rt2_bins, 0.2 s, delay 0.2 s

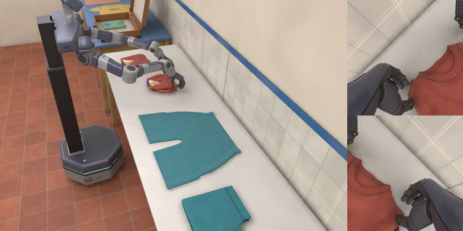R 670 -269 34, -7 -1 -100, 99 9 -7, 29, tips 15 24 124, 21 68 125, 4 69 125, -13 70 122, -28 72 109. L 683 -50 34, -7 2 -100, -98 18 7, 30, tips 16 -25 124, 21 -69 125, 4 -69 125, -13 -70 121, -28 -72 109. Base. Camera -66 -1987 1226, 30 73 -62, 93 -37 1

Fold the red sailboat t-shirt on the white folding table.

0 128 128 122 128 128 128 177 128 128 128 128 128 128 128 128 128 128 128 128 128 128 128 127 128 122 128 128 128 176 128 128 128 128 128 128 128 128 128 128 128 128 128 128 128 128 128 128
